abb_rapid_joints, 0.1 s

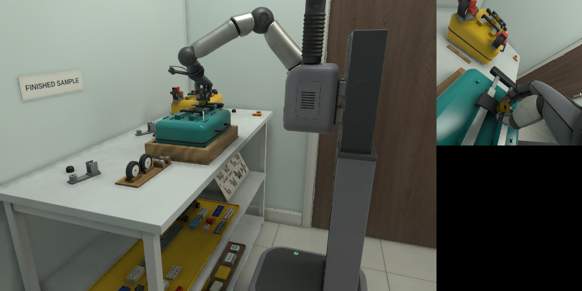R joints 147 -9 25 86 -33 -88 142, 465 -68 927, 0 1 -100, -26 -97 -1, 20, tips 12 22 105, 20 55 106, 5 54 105, -9 36 47. Torso joints 636. Base. Camera -39 1100 1153, 34 -89 -31, -94 -35 -1
MoveAbsJ [146.6,-9.2,25.4,85.9,-32.7,-88.2,142.0], vmax, fine, tool0;
g_MoveTo 19.5;
Set_thumb [12.0,22.4,104.6];
Set_index [19.8,54.9,105.7];
Set_middle [4.6,54.1,105.3];
Set_ring [-8.8,36.4,46.9];
Set_torso [635.8];
Set_base [0.0,0.0,0.0];

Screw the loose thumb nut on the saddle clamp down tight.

MoveAbsJ [143.1,-10.9,22.3,78.9,-25.4,-94.8,149.7], vmax, fine, tool0;
g_MoveTo 24.4;
Set_thumb [12.0,19.4,104.6];
Set_index [19.8,58.0,105.7];
Set_middle [4.6,57.1,105.4];
Set_ring [-9.1,35.6,46.7];
Set_base [0.1,0.0,0.0];
